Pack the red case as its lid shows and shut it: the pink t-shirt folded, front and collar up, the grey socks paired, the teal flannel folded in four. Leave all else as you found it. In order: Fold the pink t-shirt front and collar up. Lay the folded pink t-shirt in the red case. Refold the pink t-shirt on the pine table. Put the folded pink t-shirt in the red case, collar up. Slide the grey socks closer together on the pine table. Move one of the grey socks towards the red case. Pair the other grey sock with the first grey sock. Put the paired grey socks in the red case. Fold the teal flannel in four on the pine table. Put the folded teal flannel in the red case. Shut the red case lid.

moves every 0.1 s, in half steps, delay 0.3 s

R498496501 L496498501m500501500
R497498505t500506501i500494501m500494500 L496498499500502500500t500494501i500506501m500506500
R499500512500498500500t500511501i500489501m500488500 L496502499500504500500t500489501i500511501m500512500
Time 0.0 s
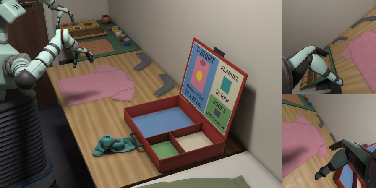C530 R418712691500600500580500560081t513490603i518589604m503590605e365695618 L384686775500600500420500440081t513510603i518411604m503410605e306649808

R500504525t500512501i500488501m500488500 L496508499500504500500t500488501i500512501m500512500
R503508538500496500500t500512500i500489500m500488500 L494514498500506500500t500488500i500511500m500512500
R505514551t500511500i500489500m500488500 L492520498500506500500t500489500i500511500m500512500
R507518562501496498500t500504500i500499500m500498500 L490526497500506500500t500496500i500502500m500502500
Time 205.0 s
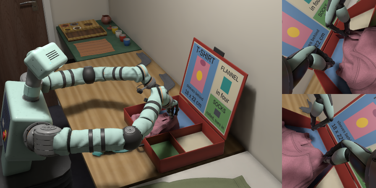C530 R532749622510599504564490576000t512533605i518542606m503540605e483715535 L521749649510599504401509508000t511461603i519460605m502458606e426721677

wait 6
Lm500500499
hold
Lt500500499
Li499500500
Li500501500m500501500
L498498499t500502501i500499501m500499501
R498498499 L499500502499502502500t500511502i501491502m500491501
R498502499 L501504502498504506500t500521502i501480502m499481502
R498504499499500502500 L503510503497504505500t501523501i501479501m500484500
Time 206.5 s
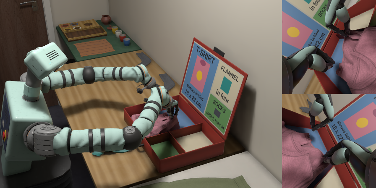C530 R532749622510599504564490576000t512533605i518542606m503540605e483715535 L521750649510599504401509508000t511462602i520459605m502458605e426721677

R498506499 L505514505497502505500t501515500i499483499m501487499
R500508500 L506516508498502508500i498491498
R500510500499500502500 L505518505498504508500i499496498
R500512500 L501518504497504505500i499499499
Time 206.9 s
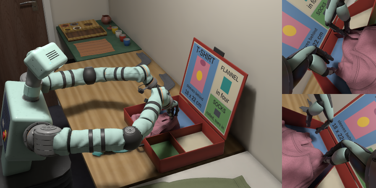C530 R532751622509599504564491576000t512533605i518542606m503540605e483715535 L522752650505600502401505510031t511484604i520440607m502440606e427722675

R498514499 L499520502497502503500
R498514499499500502500 L498520499499502502500t501499501i499500500m501500500
R500512500 L496522499
R499512502 L496526499
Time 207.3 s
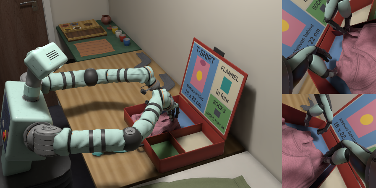C530 R532754622508600504564492576000t512533605i518542606m503540605e483717536 L523757651500600500401500512037t512486604i518436606m503436605e428723672

R499512502499500502500 L496528499
R500510500 L496528501
R500508500 L498526499
R498508499 L496522499
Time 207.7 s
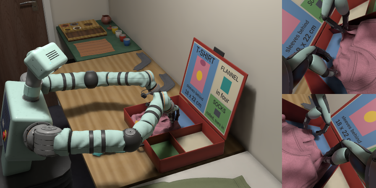C530 R533758623506600503564493576000t512533605i518542606m503540605e482719537 L523764651500600500401500513036t512485605i518436606m504436605e428726671

R498504499499500502500 L496518501
R498502499 L496510501
L496504499
hold
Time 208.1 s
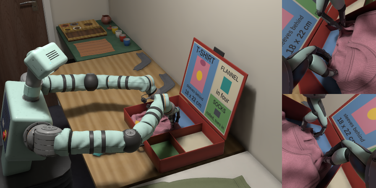C530 R533760623505600503565494576000t512533605i518542606m503540605e482720538 L523770651500600500401500513036t512485605i518436606m504436605e428729671

hold
hold
hold
hold
R498496501
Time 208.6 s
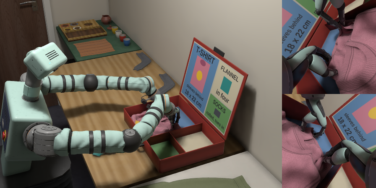C530 R533761623505600503565494576000t512533605i518542606m503540605e482720538 L523770651500600500401500513036t512485605i518436606m504436605e428729670

hold
Lt501501500
Li500501499
hold
Lt500495500i500505500m500505500
L496502499i500504500
Lt500495500i500504500m500505500
Lt500495500i500504500m500505500
Lt500494500i500504500m500505500
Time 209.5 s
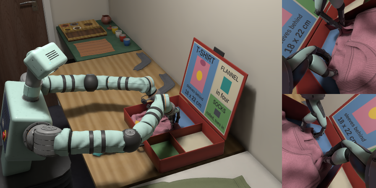C530 R533760623505600503565494576000t512533605i518542606m503540605e482720538 L523770651500600500401500513034t513484605i518438605m504438605e428729670

L498502499i500504500m500505500
Lt500493499i500505500m500505500
Lt500492499i500505500m500505500
Li500505500m500506500
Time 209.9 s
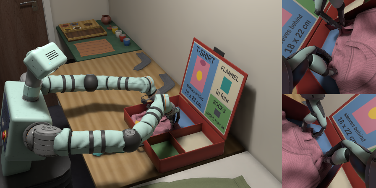C530 R533760623505600503565494576000t512533605i518542606m503540605e482720538 L523770651500600500401500513027t512482605i518442605m504442605e428729670

Li500505500m500506500
Lt500495500i500506500m500506500
Lt500495500i500506500m500506500
Lt500494500i500507500m500506500
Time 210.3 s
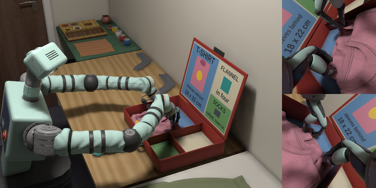C530 R533760623505600503565494576000t512533605i518542606m503540605e482720538 L523770651500600500401500513018t512477605i518447606m504447606e428729670

Lt501493499i500508499m500506499
Lt501492499i500509498m500507499
Lt500492499i500509498m500506499
Lm500506500
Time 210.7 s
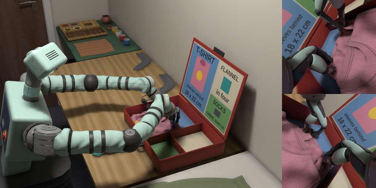C530 R533760623505600503565494576000t512533605i518542606m503540605e482720538 L523770651501600500401500513009t512474605i518452607m504453606e428729670

Lt500496499i499503499m500503500
Lt502482494i498510496m500506497
Lt504468485i497519490m501511494
Lt506459475i496526484m502514491
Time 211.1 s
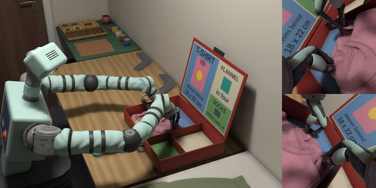C530 R533760623505600503565494576000t512533605i518542606m503540605e482720538 L523770651500600500401500513000t512470605i519458605m503458606e428729670

Li496526484
hold
hold
Lm502515492
L498502499t507464477i497519487
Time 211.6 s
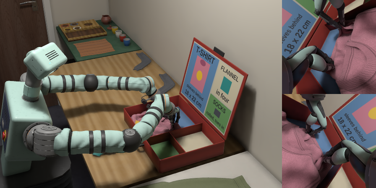C530 R533760623505600503565494576000t512533605i518542606m503540605e482720538 L523770651500600500401500513000t512465604i517465603m503459605e428729670

L500502500m502516491
hold
hold
hold
L500502500
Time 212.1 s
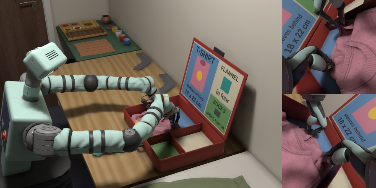C530 R533760623505600503565494576000t512533605i518542606m503540605e482720538 L523770651500600501401500513000t511464604i517465603m503458606e428729670

hold
hold
R500498500 L501502498
hold
hold
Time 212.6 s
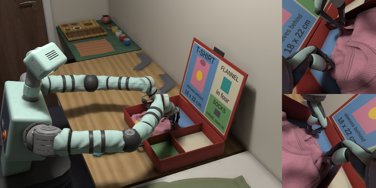C530 R533760623505600503565494576000t512533605i518542606m503540605e482720538 L524770651500600501401500513000t511464604i517465603m503458606e428729669

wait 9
L496500499
L496496499
L496488499501500498500
L495478497
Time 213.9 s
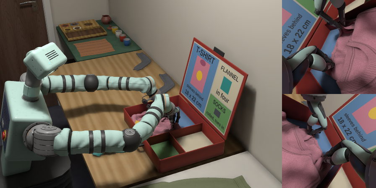C530 R533760623505600503565494576000t512533605i518542606m503540605e482720538 L524770651500600501401500513000t511464604i517465603m503458606e429729669

L493468496501500498500
L490464497501500498500
L490466497501500498500
L492474498501500498500
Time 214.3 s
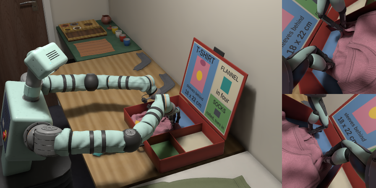C530 R534761623505600503565494576000t512533605i518542606m503540605e482720538 L524766651501600501401501513000t511463603i517465603m503457607e428727671

L496482499501500498500
L496488499
hold
hold
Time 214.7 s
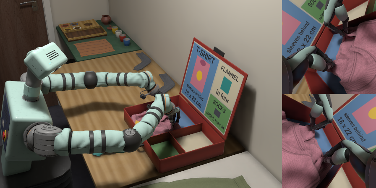C530 R533760623505600503565494576000t512533605i518542606m503540605e482720538 L523761651503600502401503513000t511463603i517465603m503457607e428726673

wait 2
R496492499501500498500 L496492499501500498500
R494484498 L496484499501500496500
R494472498501500496500 L494472498502498494500
R494462498502500494500 L493462496502498494500
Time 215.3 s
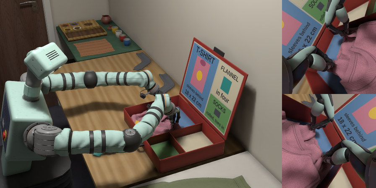C530 R533760623506600503564494576000t512533605i518542606m503540605e482720538 L523760650503600502401503513000t511463603i517466603m503457607e427725673

R493454496502500494500 L491454496503500495500
R490446497502500494500 L491446496503500495500e500474506
R490438497502500494500 L491438496502500494500
R490434497502500494500 L488434497502500492500
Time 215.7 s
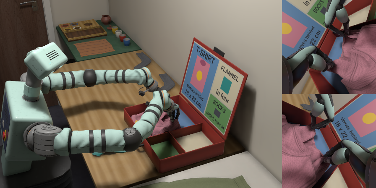C530 R533753623509599504564491576000t512533605i518542606m503540605e483717536 L522753650508600504401507512000t511463603i517466603m503457607e426723675

R490430499503500495500 L489432495504500493500
R488428497503500495500 L489428495502498494500
R489428495502500494500 L489428495502498494500
R488428497502500494500 L487428495504500493500
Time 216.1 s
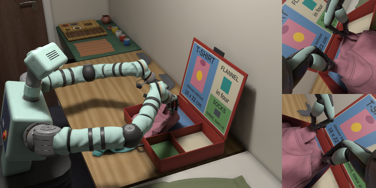C530 R531739623514599506564487576000t512533605i518542606m503540605e483711534 L521739649513599506401512512000t511463603i517466603m503457607e426716678

R488432497503500495500e498466501 L487430495504500493500
R489434495503500495500 L489434495502500494500
R489436495502500492500 L487436495502500492500
R489438495503500490500 L487438495504500491500
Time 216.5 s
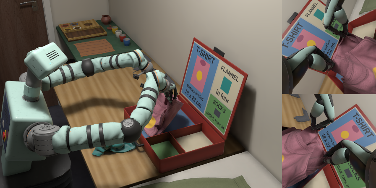C530 R529724622518598508563482575000t512533605i518542606m503540605e483703533 L519724648518598508402517512000t511463603i517466603m503457607e425709679

R487438495504500491500 L486438496504500491500
R483434495504500491500 L485436494504500491500
R483434494504500491500 L484434492504500491500
R483434494504500491500 L481432493504500491500
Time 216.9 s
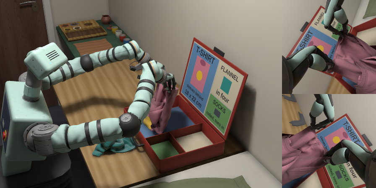C530 R527710621524596510562476575000t512533605i518542606m503540605e482697532 L517710648524597510403523512000t511463603i517466603m503457607e425703679

R481434493503500488500 L481434493504500491500
R481434493503500490500 L481434493503500490500
R479434493504500491500 L481434493503500488500
R480436491504500491500 L480436491505500489500
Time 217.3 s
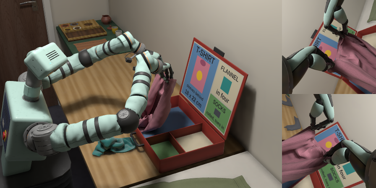C530 R524696620532594513560469574000t512533605i518543606m503540605e480691531 L514696646531594514405529513000t511463603i517466603m503457607e424697679

R480438491504500491500 L478436490504500491500
R477438492504500491500 L478438490504500491500
R475440492505500489500 L477442492504500491500
R476442490503500488500 L475442492504500491500
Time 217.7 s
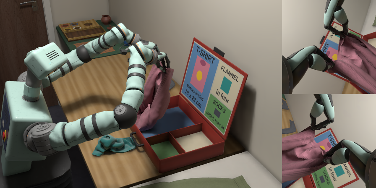C530 R521682618538591516557463573000t512533605i518543606m503540605e479685530 L510682645538591516408536514000t511463603i517466603m503457607e422690678

R474442489503500490500 L474442489503500488500
R468442488504500491500 L471442486503500488500e490472497
R462440486505500489500 L463440484505500489500
R459440483505500489500 L457440483505500489500
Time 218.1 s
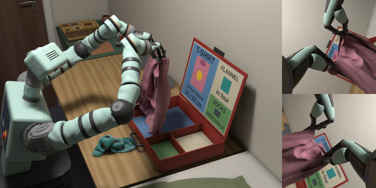C530 R516670617545587519554457572000t512533605i518542606m503540605e476680529 L505670643545587519411542515000t511463603i517466603m503456607e420685678

R455440482505500489500 L455440482505500489500
R455440482505500489500 L455440482505500489500
R457446483505500489500 L457444483504500491500
R457450483503500488500 L459450483504500491500m502518489
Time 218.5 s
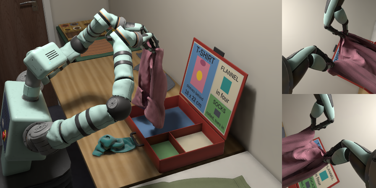C530 R508657613552582522550449570000t512533605i518542606m503540605e474674526 L497657639552582522415549517000t511463603i517465603m503456607e417678677

R463456484503500490500 L463458484504500491500
R468462488504500493500 L466462487503500490500
R475472492504500493500 L475472492502500492500
R483482494502500492500 L483482494503500495500
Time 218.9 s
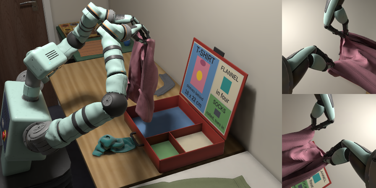C530 R499646610559577525546443568000t512533605i518542606m503540605e471669524 L489646636558578525419555519000t511462603i517465603m503457607e414672677

L492490498503500497500
R496496499 L496496499501500498500
hold
hold
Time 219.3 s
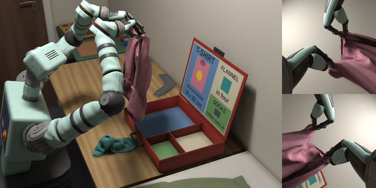C530 R496642608562574526543440567000t512533605i518542606m503540605e470667523 L486642634562574526421558520000t511460602i517465603m502457607e413670677

hold
hold
hold
hold
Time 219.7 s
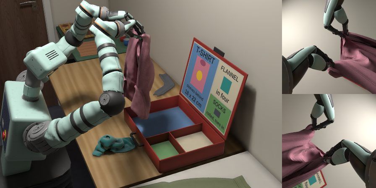C530 R496642608562574526543440568000t512533605i518542606m503540605e470667523 L486642634562574526421558520000t511460602i517465603m502457607e412670677

hold
hold
hold
hold
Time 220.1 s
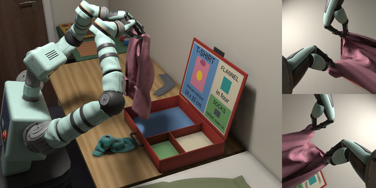C530 R496642608562574526543440568000t512533605i518542606m503540605e470667523 L486642634562574526421558520000t511460602i517465603m502457607e412670677

hold
hold
hold
hold
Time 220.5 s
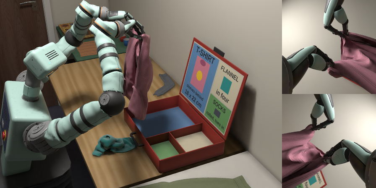C530 R496642608562574526543440568000t512533605i518542606m503540605e470667523 L486642634562574526421558520000t511460602i517465603m502457607e412670677

hold
hold
hold
hold
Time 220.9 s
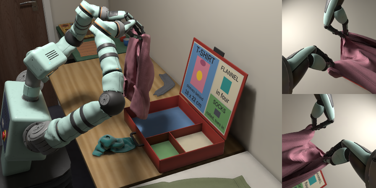C530 R496642608562574526543440568000t512533605i518542606m503540605e470667523 L486642634562574526421558520000t511460602i517465603m502457607e412670677

hold
hold
hold
hold
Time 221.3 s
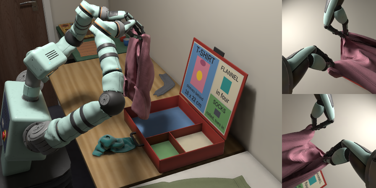C530 R496642608562574526543440568000t512533605i518542606m503540605e470667523 L486642634562574526421558520000t511460602i517465603m502457607e412670677

hold
hold
hold
hold
